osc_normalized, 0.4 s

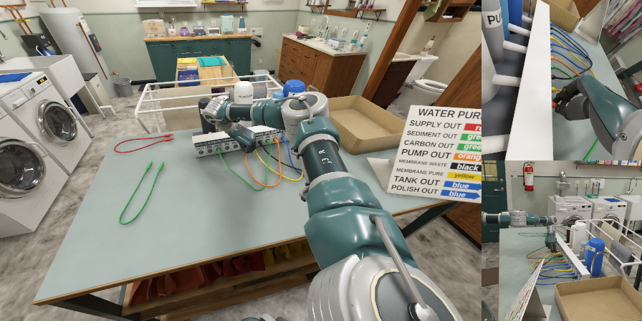R 582 -416 899, 12 -11 -99, -71 -71 -1, 0, tips 15 39 125, 26 53 126, 5 55 127, -10 43 56, -22 41 51. Base. Head -36 43. Camera 116 -52 1381, 59 -43 -68, -59 -81 0

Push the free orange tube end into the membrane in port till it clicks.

[0.003, 0.014, 0.009, 0.005, 0.004, 0.005, 1.00, 0.000, 0.000, 0.000, 0.000, 0.000, 0.000, 0.000, 0.000, 0.000, 0.000, 0.000, 0.000, 0.000, 0.000, 0.000, 0.000, 0.000, 0.000, 0.000, 0.000]
